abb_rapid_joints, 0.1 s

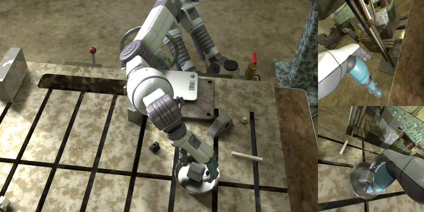R joints 99 62 -29 54 80 -81 -38, 811 -746 71, 0 -1 -100, 94 33 0, 64, tips 22 16 153, 30 100 154, 6 101 154. L joints 135 23 -70 89 64 -97 60, 832 -21 276, 0 0 -100, -100 0 0, 119, tips 22 14 152, 30 -130 154, 6 -130 154. Torso joints 288. Camera 1249 -1250 1076, -53 42 -73, 62 79 0
T_ROB_R: MoveAbsJ [99.0,62.1,-29.0,54.3,79.6,-81.3,-37.9], vmax, fine, tool0;
T_ROB_R: g_MoveTo 64.0;
T_ROB_R: Set_thumb [21.6,15.8,153.0];
T_ROB_R: Set_index [29.9,99.7,154.5];
T_ROB_R: Set_middle [6.1,100.6,154.3];
T_ROB_L: MoveAbsJ [135.2,23.0,-70.4,89.3,64.4,-97.0,60.4], vmax, fine, tool0;
T_ROB_L: g_MoveTo 119.0;
T_ROB_L: Set_thumb [21.5,13.5,151.9];
T_ROB_L: Set_index [29.9,-129.6,153.6];
T_ROB_L: Set_middle [5.8,-130.2,154.5];
Set_torso [287.8];

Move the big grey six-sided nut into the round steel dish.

T_ROB_R: MoveAbsJ [103.7,61.7,-29.3,54.1,77.8,-85.1,-36.8], vmax, fine, tool0;
T_ROB_R: g_MoveTo 73.9;
T_ROB_R: Set_thumb [21.6,9.8,153.0];
T_ROB_R: Set_index [29.9,106.7,154.5];
T_ROB_R: Set_middle [6.1,106.6,154.3];
